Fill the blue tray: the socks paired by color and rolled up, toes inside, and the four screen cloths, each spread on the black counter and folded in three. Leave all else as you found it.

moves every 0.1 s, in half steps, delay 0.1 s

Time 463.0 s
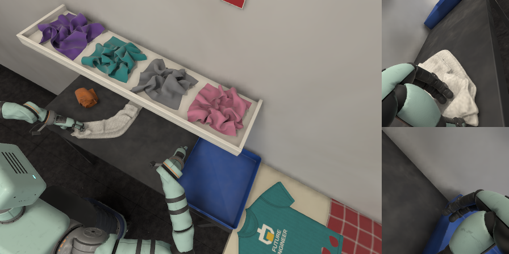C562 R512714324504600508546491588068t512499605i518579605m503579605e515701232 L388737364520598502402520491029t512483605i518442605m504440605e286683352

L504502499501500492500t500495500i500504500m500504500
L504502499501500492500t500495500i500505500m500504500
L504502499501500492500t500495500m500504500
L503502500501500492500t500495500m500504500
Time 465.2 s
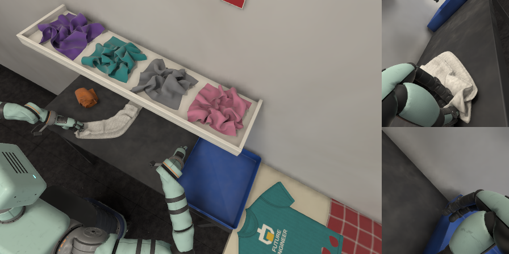C562 R512714324504600508546491588068t512499605i518579605m503579605e515701233 L390737364520598502402520491002t513467603i517454605m503452604e287684353

L507480499497500531500i500512495
L507478499497500531500
L509478498499500530500
L512482498499500530500m501503499
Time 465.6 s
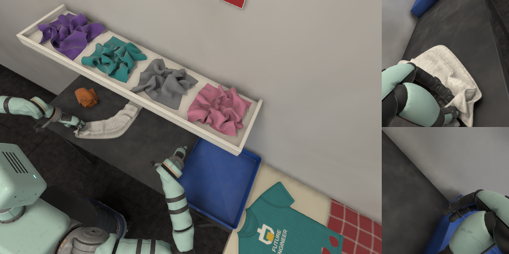C562 R512715324504600508546491588068t512499605i518579605m503579605e515701233 L391733364497600500400497491001t513467603i519454605m503453603e296683360

L514486498498500528500
L516486500499500527500
L516486500499500527500
L513486500498500525500m500503499
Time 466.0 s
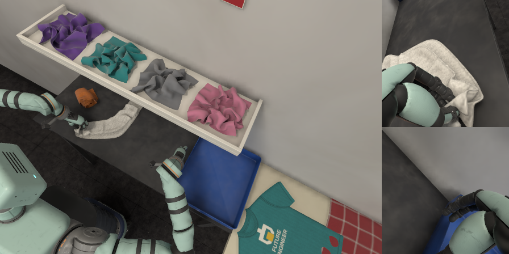C562 R512715324504600508546491588068t512499605i518579605m503579605e515701233 L394731364476597498403475491001t513467603i519454605m504453604e308682366

L507490499499500514500
L502496499501500504500
hold
Lt502485494
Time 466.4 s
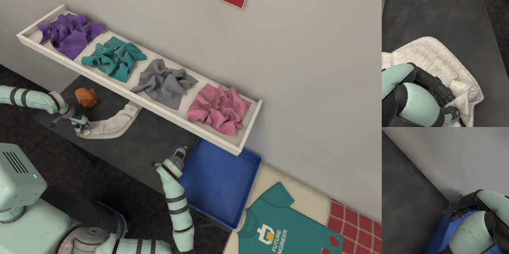C562 R512715324504600508546491588068t512499605i518579605m503579605e515701232 L394730364469595498405469492001t513467603i519455605m504453604e312680367

L502496499500500503500m500503499
L513496500499500514500
L524496501498500525500
L530498501497500531500m500504499
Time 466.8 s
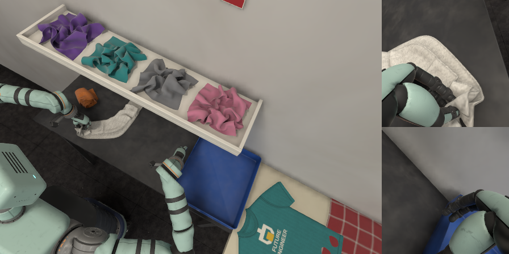C562 R512714324504600508546491588068t512499605i518579605m503579605e515701232 L397730364459591497409459492001t513467603i519455605m504454604e320679369

L530498501499500530500
L527502501498500528500
L527506501499500527500i498512495
L527508501499500527500
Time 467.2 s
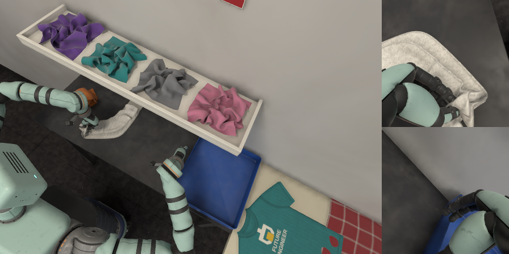C562 R512715324504600508546491588068t512499605i518579605m503579605e515701232 L402730365442581494419442493000t513467603i519455605m504454604e333676371

L524510501498500525500t502484493m500503498
L518510500500500516500
L511510501501500507500
L507512499500500503500
